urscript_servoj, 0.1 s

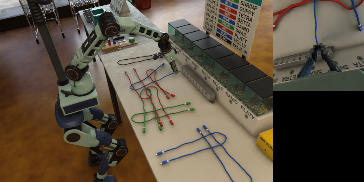R joints 36 39 41 97 -37 37 20, 633 -50 71, 33 2 -94, -3 100 1, 13. Torso joints 270. Base. Camera 72 -1158 929, 19 75 -63, 94 -33 -10
servoj([0.6254, 0.6749, 0.7170, 1.7007, -0.6539, 0.6374, 0.3534])
rq_move(230)
set_torso([0.270])
set_base([0.000, 0.000, 0.0000])

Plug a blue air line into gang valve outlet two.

servoj([0.5782, 0.7210, 0.6629, 1.6717, -0.6884, 0.6067, 0.3905])
rq_move(255)
set_base([0.000, 0.000, -0.0001])
